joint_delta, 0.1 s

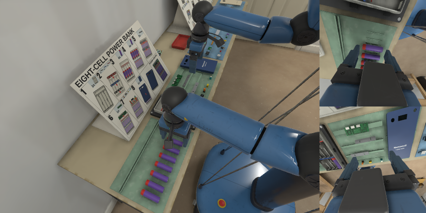R joints 0 -3 100 0 -98 0, 421 -217 104, 0 0 -100, 0 -100 0, 94. L joints -14 -6 92 0 -86 -76, 381 143 37, 0 0 -100, -100 0 0, 75. Torso joints 845. Base. Camera 270 422 626, 30 -53 -79, -91 -42 -7

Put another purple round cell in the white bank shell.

L501502483500516503500 B500500500
